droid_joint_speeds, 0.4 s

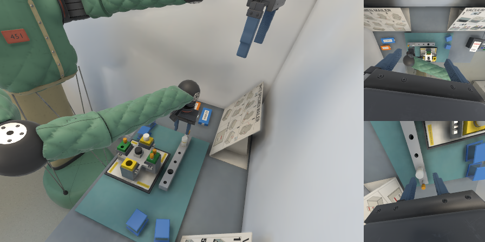R joints 78 6 -92 85 -102 87 -23, 734 227 154, -1 -1 -100, -97 -23 1, 43. L joints 105 29 -81 73 98 -109 46, 912 160 609, 0 0 -100, 0 -100 0, 110. Torso joints 755. Base. Camera 1001 -278 740, -35 64 -68, 82 56 11

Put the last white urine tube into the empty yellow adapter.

[-0.05, -0.08, -0.04, -0.17, -0.04, -0.07, -0.07, 0.61, 0.00, 0.00, 0.00, 0.00, 0.00, 0.00, 0.01, 0.00, 0.001, 0.000, 0.000, 0.000]
